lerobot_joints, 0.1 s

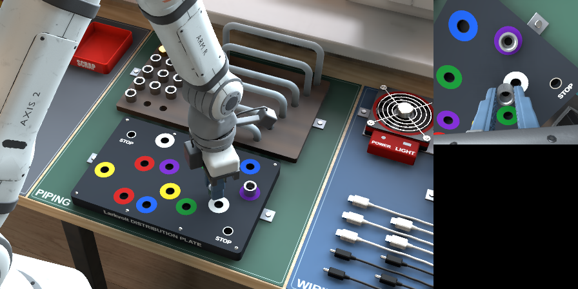R joints 29 35 125 1 19 24, 428 -203 46, 0 0 -100, -81 -59 0, 21. Torso joints 495. Camera -251 -409 939, 64 19 -74, 27 -96 -1
{"j1.pos": 28.9, "j2.pos": 35.4, "j3.pos": 125.4, "j4.pos": 0.6, "j5.pos": 19.2, "j6.pos": 24.4, "grip.pos": 19, "t1.pos": 495.4}

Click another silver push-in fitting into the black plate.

{"j1.pos": 30.6, "j2.pos": 35.2, "j3.pos": 125.9, "j4.pos": -0.2, "j5.pos": 18.9, "j6.pos": 23.5, "grip.pos": 0, "t1.pos": 495.4}
